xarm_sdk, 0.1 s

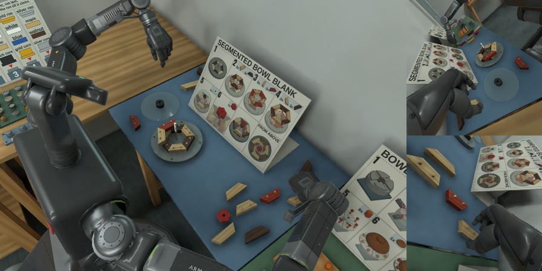R 568 -346 33, 26 -8 -96, 22 97 -3, 21, tips 15 21 124, 15 72 126, 6 43 74, -10 40 66, -21 40 59. L 486 343 164, 0 1 -100, 1 100 1, 22, tips 15 -21 124, 15 -72 125, 6 -44 74, -10 -40 66, -21 -39 60. Base. Camera 59 -530 931, 36 50 -79, 80 -59 -1
right.set_servo_cartesian([567.7, -345.7, 32.8, -178.5, 15.9, 167.5])
right.set_gripper_position(189)
right.move_thumb(15.3, 21.3, 124.3)
right.move_index(15.2, 72.4, 125.6)
right.move_middle(5.8, 43.1, 74.2)
right.move_ring(-9.8, 40.1, 66.0)
right.move_little(-21.4, 39.6, 59.1)
left.set_servo_cartesian([485.8, 342.9, 164.2, 179.7, -0.2, 179.6])
left.set_gripper_position(193)
left.move_thumb(15.3, -21.2, 124.0)
left.move_index(15.4, -72.3, 125.3)
left.move_middle(6.5, -43.6, 74.2)
left.move_ring(-10.0, -40.3, 66.0)
left.move_little(-21.4, -38.9, 59.6)
base.move(0.0, 0.0, 0.0)

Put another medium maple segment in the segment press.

right.set_servo_cartesian([568.0, -345.1, 22.5, -178.5, 16.0, 167.5])
right.move_thumb(15.5, 21.3, 124.2)
right.move_index(15.0, 72.4, 125.6)
right.move_middle(5.7, 43.1, 74.3)
right.move_ring(-10.0, 40.1, 66.5)
right.move_little(-21.2, 39.5, 58.8)
left.set_servo_cartesian([486.3, 342.8, 164.2, 179.7, -0.2, 179.6])
left.set_gripper_position(190)
left.move_thumb(15.4, -20.8, 124.0)
left.move_index(15.8, -72.1, 125.3)
left.move_middle(6.5, -43.9, 73.8)
left.move_ring(-10.2, -40.2, 65.1)
left.move_little(-21.0, -39.3, 59.2)
